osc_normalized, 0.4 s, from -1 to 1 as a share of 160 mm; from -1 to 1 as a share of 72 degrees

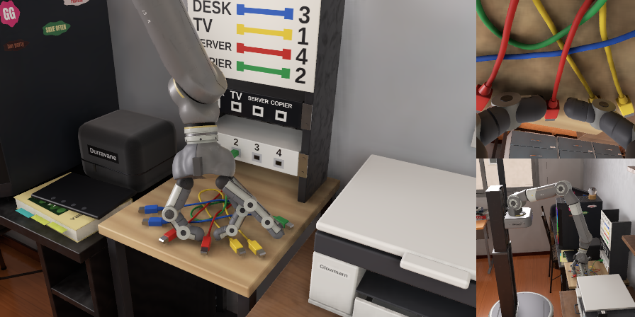R 477 -319 10, -28 -27 -92, 48 -87 11, 16, tips 0 -21 158, 30 122 159, 0 18 160, -30 124 157. Camera -58 -725 495, 76 49 -44, 54 -84 0

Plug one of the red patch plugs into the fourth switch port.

[0.000, 0.000, 0.000, 0.000, 0.000, 0.000, 0.95, 0.000, 0.029, 0.002, 0.000, 0.000, 0.000, 0.000, -0.045, 0.000, 0.000, 0.000, 0.000]
